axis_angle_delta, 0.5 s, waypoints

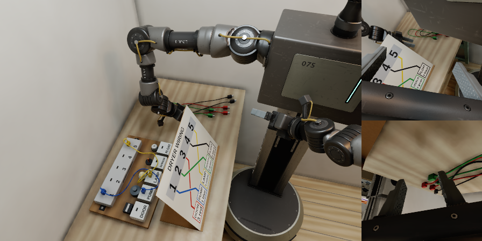R 61 -483 85, -43 47 -77, -49 -84 -24, 53. L 188 -128 387, -52 -69 -50, -40 72 -57, 110. Base. Camera 807 -136 1058, -57 -30 -77, -40 91 -6

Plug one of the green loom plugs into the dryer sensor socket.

right position: -9.5 3.6 -0.9; rotation: 0.04 0.52 -0.85 35.1; gripper: 8.0
left position: 0.0 0.0 0.0
base: 0.0 0.0 0.0
